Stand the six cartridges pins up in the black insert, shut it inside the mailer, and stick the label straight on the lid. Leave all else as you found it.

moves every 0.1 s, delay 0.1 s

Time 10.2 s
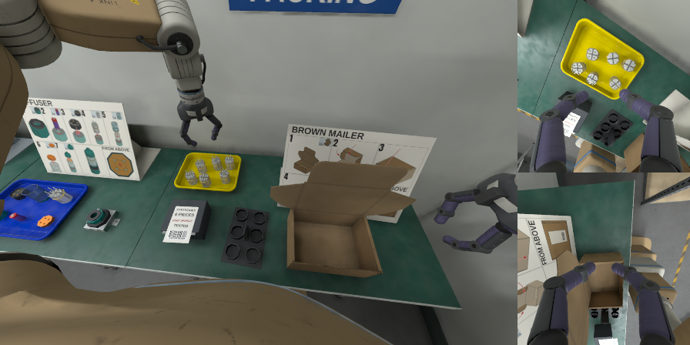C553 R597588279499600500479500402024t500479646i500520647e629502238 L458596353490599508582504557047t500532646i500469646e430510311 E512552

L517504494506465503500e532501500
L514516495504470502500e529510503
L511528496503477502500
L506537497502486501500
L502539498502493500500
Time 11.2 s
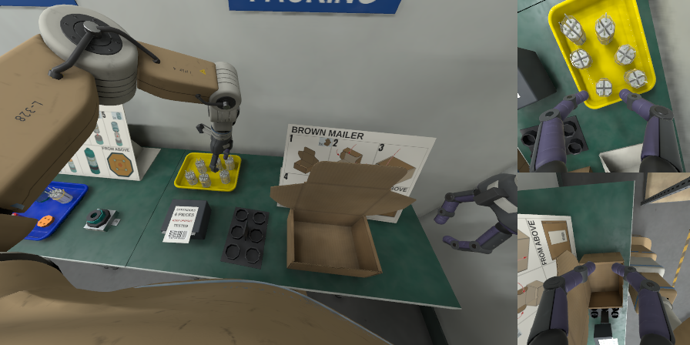C553 R596588279499600500479500402024t500479646i500520647e629502238 L467622351481598508540500592047t500532646i500469646e444527315 E512552

hold
hold
hold
L499499499500499500500
hold
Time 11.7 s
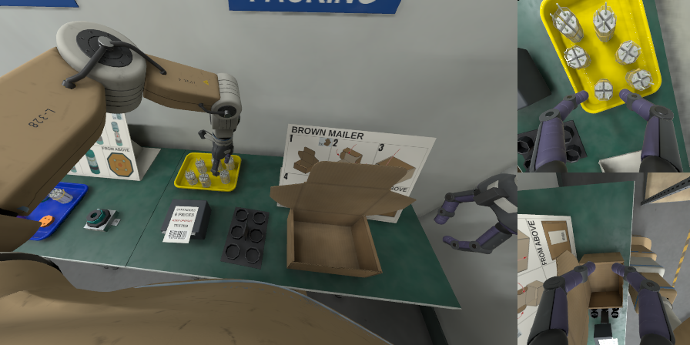C553 R596588279499600500479500402024t500479646i500520647e629502238 L467626351481598508540500592047t500532646i500469646e444529316 E512552

L498503498500500500500
L497512498500501500500
L497520498
L498524498e503524501
L498521499t500489500i500511500e502524501
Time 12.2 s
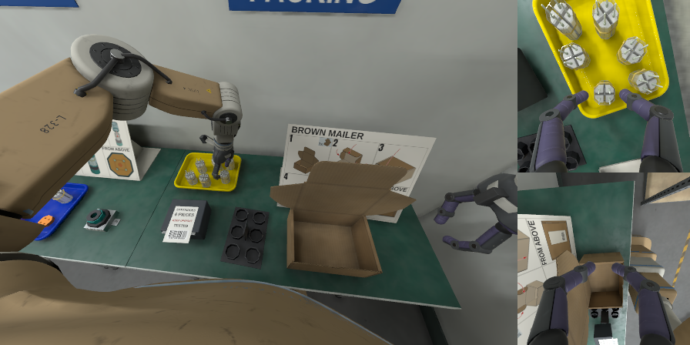C553 R596588279499600500479500402024t500479646i500520647e629502238 L466632351481598508540500592047t500532646i500469646e445533316 E512552

L498516499t500496499i500506499
L499509499t500497500i500503500
L499503499t500496500i500499500
L499493498t500497501
L499478498t500496500
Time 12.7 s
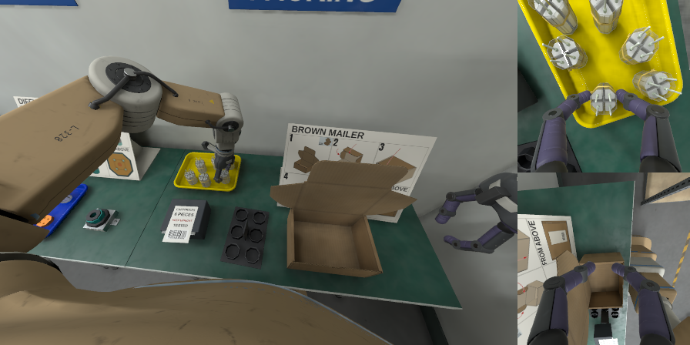C553 R596588279499600500479500402024t500479646i500520647e629501237 L466638351481598508540500592034t500525646i500474646e445539316 E512552

L500463498t500497499i500507498
L500452496t500491497i500518495
L505453487500499500500t500485494i500526490
L514464472499497500500t500484494i500525491e505472495
L522479460499495500500t500483494i500525491e514475493
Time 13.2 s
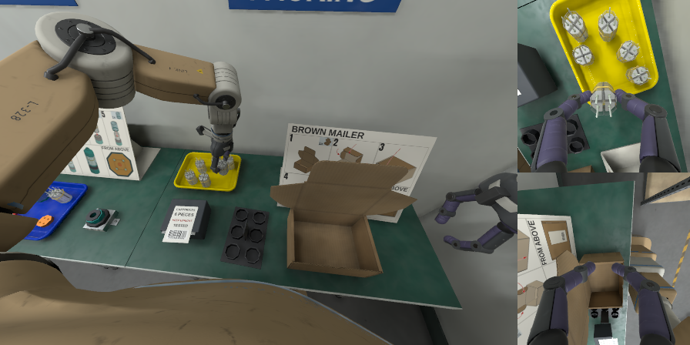C553 R597588278499600500479500402024t500479646i500520647e629502238 L469617345481598509538499592030t500523645i500477646e442524315 E512552

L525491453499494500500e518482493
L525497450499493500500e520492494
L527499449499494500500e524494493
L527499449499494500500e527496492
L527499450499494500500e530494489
